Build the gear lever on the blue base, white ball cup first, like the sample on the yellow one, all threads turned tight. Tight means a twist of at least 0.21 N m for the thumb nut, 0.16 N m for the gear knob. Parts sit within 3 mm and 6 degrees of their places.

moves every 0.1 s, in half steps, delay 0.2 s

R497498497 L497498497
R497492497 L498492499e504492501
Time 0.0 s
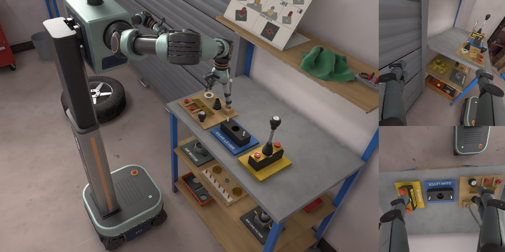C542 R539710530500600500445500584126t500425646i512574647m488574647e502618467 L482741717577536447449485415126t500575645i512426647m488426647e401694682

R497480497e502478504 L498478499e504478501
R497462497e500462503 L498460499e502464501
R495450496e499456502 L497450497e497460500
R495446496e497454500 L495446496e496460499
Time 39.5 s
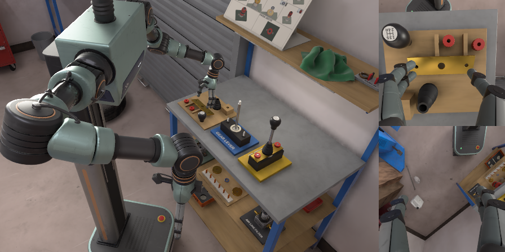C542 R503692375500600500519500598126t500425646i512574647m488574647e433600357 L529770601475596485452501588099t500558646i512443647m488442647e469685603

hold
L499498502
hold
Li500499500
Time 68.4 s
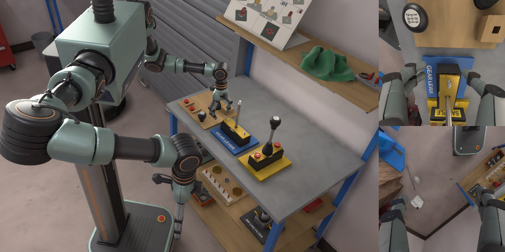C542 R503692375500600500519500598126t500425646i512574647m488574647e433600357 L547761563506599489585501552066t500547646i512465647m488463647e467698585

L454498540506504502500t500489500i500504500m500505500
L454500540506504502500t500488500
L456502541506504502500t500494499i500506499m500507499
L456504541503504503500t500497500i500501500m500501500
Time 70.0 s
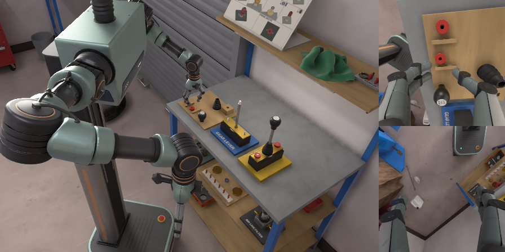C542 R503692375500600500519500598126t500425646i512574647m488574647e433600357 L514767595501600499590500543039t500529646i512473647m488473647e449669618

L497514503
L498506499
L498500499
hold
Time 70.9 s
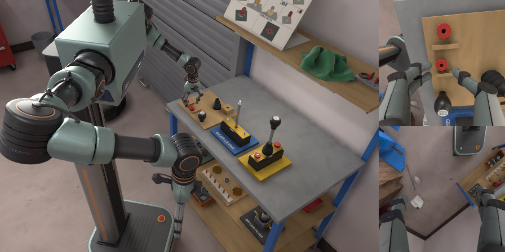C542 R503692375500600500519500598126t500425646i512574647m488574647e433600357 L512772596500600499590500543039t500529646i512473647m488473647e446673615

L499522502
L498520499
L498510499
L499502502
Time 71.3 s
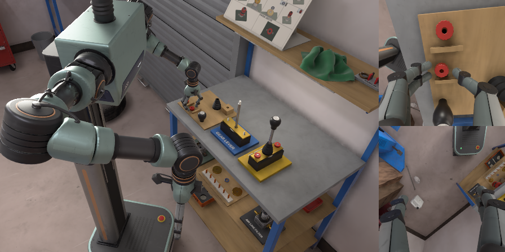C542 R503692375500600500519500598126t500425646i512574647m488574647e433600357 L512778596500600500590500543039t500529646i512473647m488473647e445679609

hold
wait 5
L498500499
hold
hold
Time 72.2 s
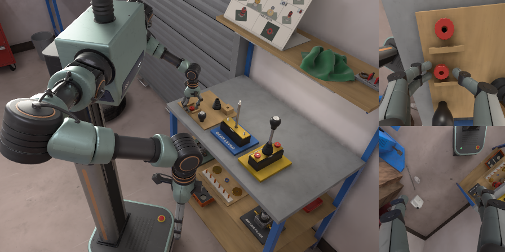C542 R503692375500600500519500598126t500425646i512574647m488574647e433600357 L512780596500600500590500543039t500529646i512473647m488473647e445681608

hold
Lt500494500i500505500m500505500
hold
Li500506500m500505500
Lt500494500i500506500m500505500
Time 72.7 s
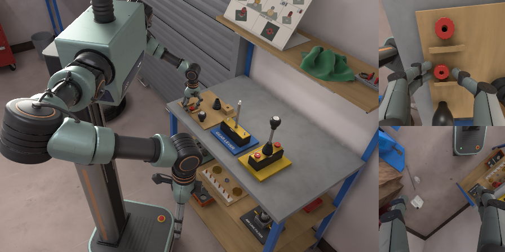C542 R503692375500600500519500598126t500425646i512574647m488574647e433600357 L512780596500600500590500543035t500526646i512474647m488475647e445681608

Lt500494500i500506500m500505500
Lt500494500m500505500
Lt500499500i500506500m500505500
Lt500495498i500505499m500504499
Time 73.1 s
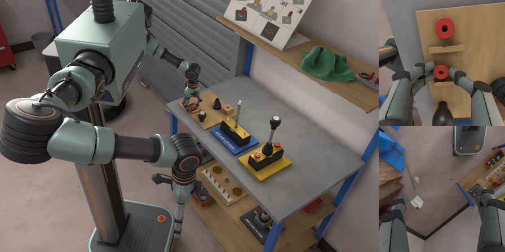C542 R503692375500600500519500598126t500425646i512574647m488574647e433600357 L512780596500600500590500543023t500520646i512480647m488480647e445681608

Lt500486494i500510496m500509496
Lt500478490i500515493m500514494
L500486500t500478490i500516493m500515494
L501464496i500517493m500515494
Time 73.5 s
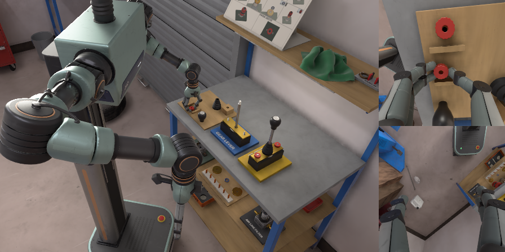C542 R503692375500600500519500598126t500425646i512574647m488574647e433600357 L512780596500600500590500543020t500519645i512482647m488482646e445681608

L506450477500492500500
L513452449500474500500
L524454424500454500500m500515494
L530450406500434500500
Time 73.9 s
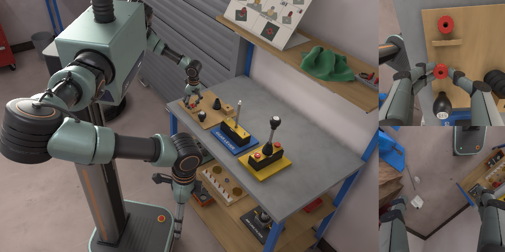C542 R503692375500600500519500598126t500425646i512574647m488574647e433600357 L513774594500600500589500545019t500518645i512482646m488483646e446677611

L534444399500418500500
L537442395500406500500
L535442397500400500500
L533446400500398500500
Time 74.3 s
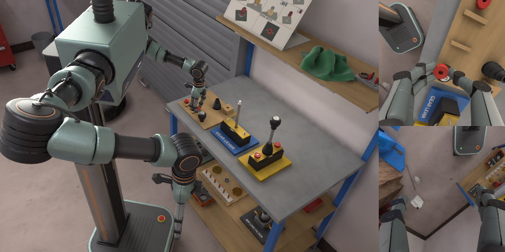C542 R503692375500600500519500598126t500425646i512574647m488574647e433599357 L521762572500600500553500585019t500518645i512482646m488483646e447687602

L531446402498396499500
L533446403498394499500
L533448406500394500500
L539450405499392502500
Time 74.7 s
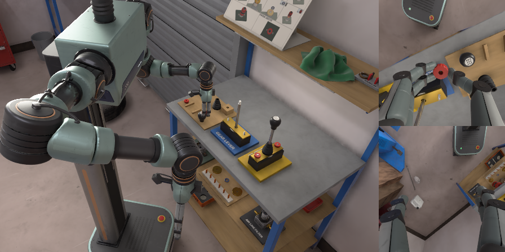C542 R503692375500600500519500598126t500425646i512574647m488574647e433600357 L528750551500600500482500598019t500518645i512482646m488483646e452702578

L553462414499394502500
L574480429500396500500
L592504454500400500500
L606526481500402500500
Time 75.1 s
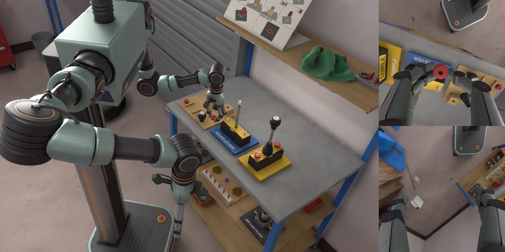C542 R503692375500600500519500598126t500425646i512574647m488574647e433600357 L538742531500600500418500557019t500518645i512482646m488483646e462707549

L608542503498408499500
L604548515500418497500
L590542517500434497500
L574534511500450497500
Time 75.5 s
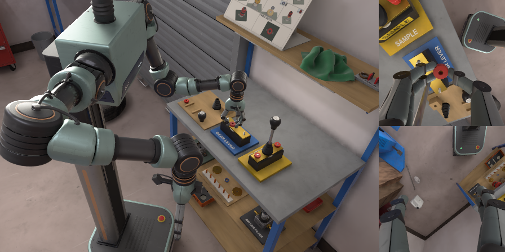C542 R503692375500600500519500598126t500425646i512574647m488574647e433600357 L560748527499600500400499492019t500518645i512482646m488483646e482703543

L546522507500470497500
L518508507500486497500
hold
hold
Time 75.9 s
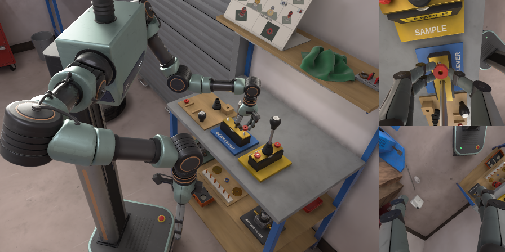C542 R503692375500600500519500598126t500425646i512574647m488574647e433600357 L574754529499600500408500461019t500518645i512482646m488483646e496696544

hold
hold
hold
L500500503
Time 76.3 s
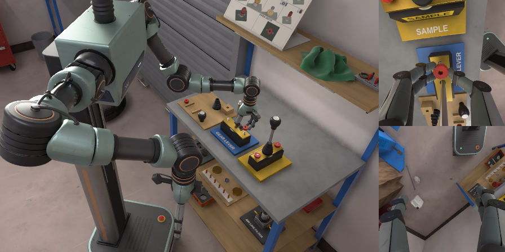C542 R503692375500600500519500598126t500425646i512574647m488574647e432600357 L574754529500600500408500460019t500518645i512482646m488483646e496696544

hold
hold
hold
L496510505
L498520506
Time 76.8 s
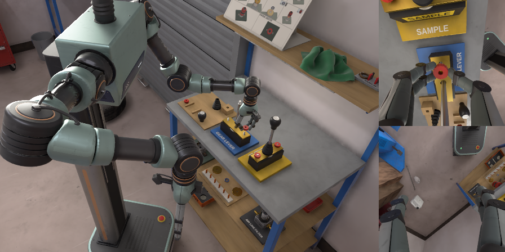C542 R503692375500600500519500598126t500425646i512574647m488574647e433600357 L574754529500600500408500461019t500518645i512482646m488483646e496696544

L498520506
L497514503
L499514502
L497514500
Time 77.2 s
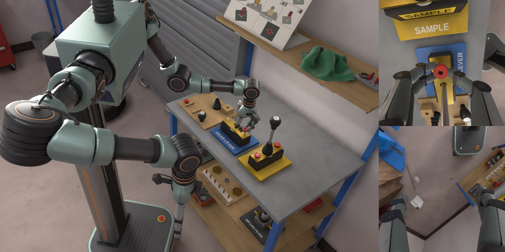C542 R503692375500600500519500598126t500425646i512574647m488574647e433600357 L574757530500600500408500461019t500518645i512482646m488483646e496696544

L499514502
L499514502500504500500
L497510503500524500500
L497502503500548500500
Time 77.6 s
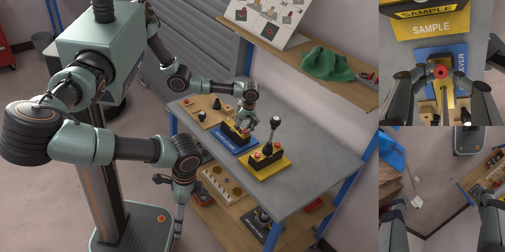C542 R503692375500600500519500598126t500425646i512574647m488574647e433600357 L574761530500600500408500461019t500518645i512482646m488483646e496696544

L497500503500568500500
L499502504500580500500
L499502504500582500500
L499500504500584500500
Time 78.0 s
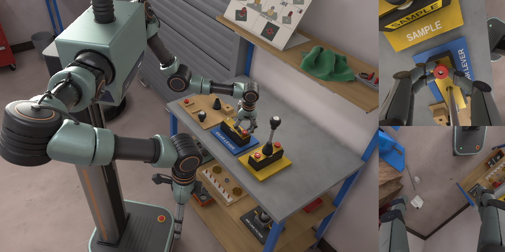C542 R503692375500600500519500598126t500425646i512574647m488574647e433600357 L574762530500600501400500491019t500518645i512482646m488483646e496696544

L499500504499572502500
L499500504499560502500
L497500503500536500500
hold
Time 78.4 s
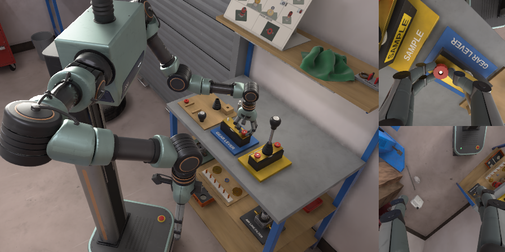C542 R503692375500600500519500598126t500425646i512574647m488574647e433600357 L574762530500600500411500546019t500518645i512482646m488483646e496696545

L497500503500502500500
hold
hold
Lt500484494i500513496m500511496
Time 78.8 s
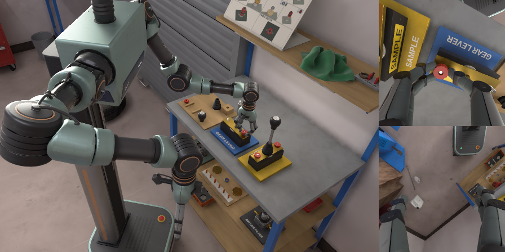C542 R503692375500600500519500598126t500425646i512574647m488574647e433600357 L574762530500600500420500560019t500518645i512482646m488483646e496696545

L497498503t500495498i500505499m500504499
Lt500501500i500499500m500499500
L497498503502496501500t500502500i500498500m500498500
L499498502504476501500t500503500i500497500m500497500
L500498500509452502500t500503500
L500498500513434503500i500498500m500498500
L500500497515426504500m500499500
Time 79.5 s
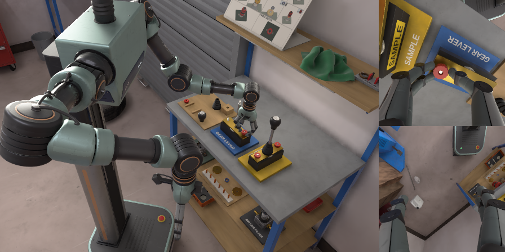C542 R503692375500600500519500598126t500425646i512574647m488574647e433600357 L574762530499600502413498550025t500521645i512479647m488480646e496696544

L500498497513432503500t500502500m500499500
L497498503512446502500m500499500
L485498524507470501500
L475498534m500499500
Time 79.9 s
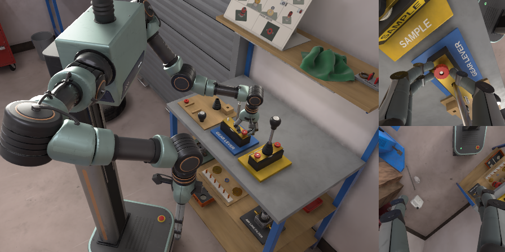C542 R503692375500600500519500598126t500425646i512574647m488574647e433600357 L575762530494599510400493503029t500523645i512477647m488478646e500693540

L480500489
L495500437m500499500
L521500437i500507498
L542500475i500505499
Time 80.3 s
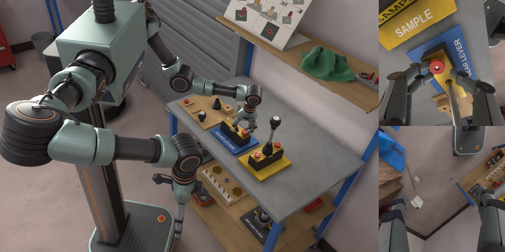C542 R503692376500600500519500598126t500425646i512574647m488574647e432600357 L572762530493599512400494494033t500524645i512471648m488477646e499694541

L535498539i500501500m500504500
L508498579
L472498575m500501500
L454498537t500492499
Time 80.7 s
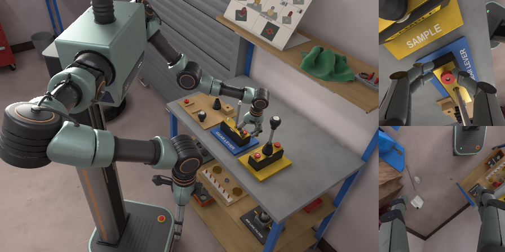C542 R503692374500600500519500598126t500425646i512574647m488574647e433600357 L578762528491599512401492494037t500530646i512477646m488476647e507688537

L460502464
L492498416t500499500
L522500422m500499500
L543500473499502502500i500505499
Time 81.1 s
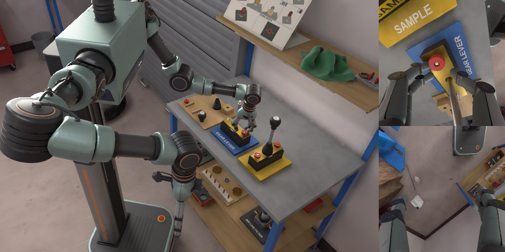C542 R503691376500600500519500598126t500425646i512574647m488574647e433600357 L572762534493599512400494494032t500524645i512472647m488477647e498694542

L532498539m500503499
L505496582m500501500
L469498578
L455498539t500492499
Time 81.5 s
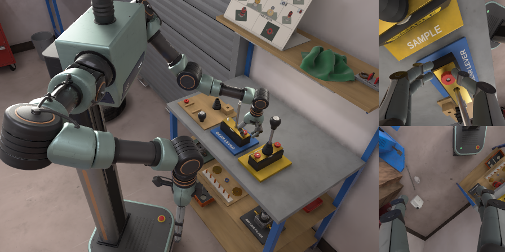C542 R503693374500600500520500598126t500425646i512574647m488574647e433600357 L578762527491599511400492494036t500530646i512476647m488476646e506688537

L462502464t500497499
L493498414
L523500421
L543500473t500501500i500505499
